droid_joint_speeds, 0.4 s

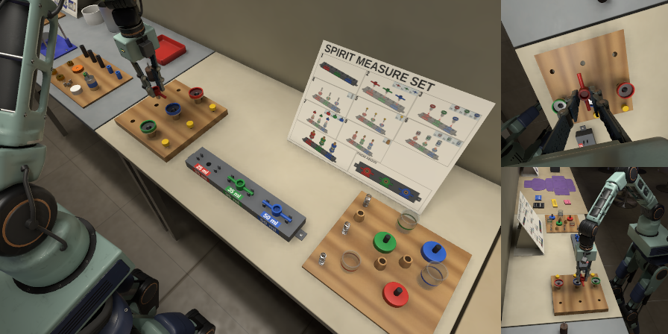R joints -13 43 22 87 -19 54 -41, 530 260 985, 1 0 -100, 99 -13 1, 25. Torso joints 422. Base. Camera 49 -462 1587, 49 39 -78, 55 -83 -6

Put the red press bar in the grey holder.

[0.45, -0.40, 0.03, 0.67, 0.07, -0.28, -0.31, 1.00, 0.000, 0.000, 0.000, 0.000]
